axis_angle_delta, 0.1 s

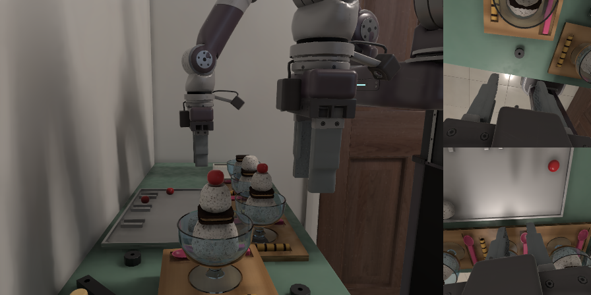R 472 -18 114, -1 0 -100, 14 -99 0, 28. L 324 332 172, 1 0 -100, 1 -100 0, 53. Base. Camera 448 701 272, -3 -98 -18, -100 3 1

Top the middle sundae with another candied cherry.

right position: 3.9 -3.5 -1.7; rotation: -0.02 -0.16 -0.99 4.1
left position: 0.0 0.0 0.0; rotation: -0.14 0.99 0.10 0.1
base: 0.0 0.0 0.0
